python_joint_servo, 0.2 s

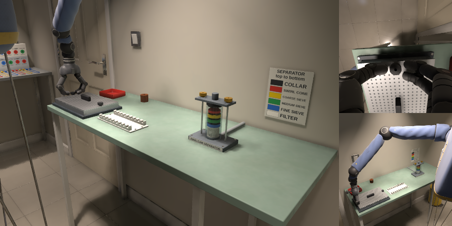R joints 92 -5 -141 64 -42 22 -148, 875 83 897, -1 0 -100, 72 -69 -1, 34, tips 0 -29 158, 15 28 160, -15 27 160. Torso joints 934. Base. Camera -481 -652 1267, 94 12 -32, 13 -99 0
arm.servo_j([1.605, -0.091, -2.462, 1.116, -0.737, 0.385, -2.588])
arm.gripper.move(0.034)
arm.move_thumb(0.000, -0.029, 0.158)
arm.move_index(0.015, 0.028, 0.160)
arm.move_middle(-0.015, 0.027, 0.160)
torso.move(0.934)
base.move(0.000, 0.000, 0.000)

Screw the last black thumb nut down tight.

arm.servo_j([1.604, -0.091, -2.462, 1.115, -0.737, 0.385, -2.587])
arm.gripper.move(0.025)
arm.move_thumb(0.000, -0.024, 0.158)
arm.move_index(0.015, 0.023, 0.160)
arm.move_middle(-0.015, 0.022, 0.160)
